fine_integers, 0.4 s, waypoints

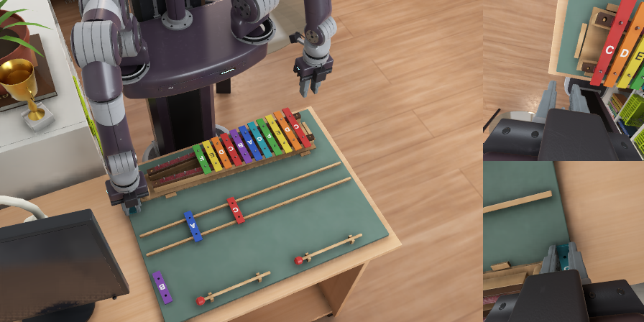R 370 -298 25, 0 -6 -100, -4 -100 6, 19. L 253 280 116, 0 0 -100, 0 -100 0, 25. Base. Camera 1063 -299 1189, -51 23 -83, 40 92 1
37022,-29815,2517,30852,-595,-45,1878,25269,28045,11637,31379,51,-78,2476,0,0,0

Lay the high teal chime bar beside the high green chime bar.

36968,-29410,5631,30850,-591,-18,0,25290,28030,11646,31376,52,-78,2476,-13,-5,0
